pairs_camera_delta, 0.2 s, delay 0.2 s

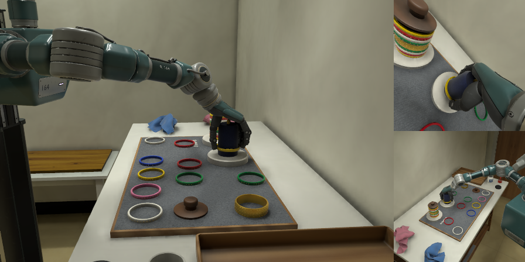R 91 38 966, 1 97 25, 95 -9 30, 66, tips 15 6 124, 21 88 125, 4 87 125, -12 82 122, -27 84 109. Camera 361, 0 -96 -27

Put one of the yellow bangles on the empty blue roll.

position x=+0 y=-15 z=-4 grip=+6 thumb thumb_x=+0 thumb_y=-3 thumb_z=+0 index index_x=+0 index_y=+4 index_z=+0 middle middle_x=+0 middle_y=+4 middle_z=+0 ring ring_x=+0 ring_y=+3 ring_z=+0 little little_x=+0 little_y=+3 little_z=+0
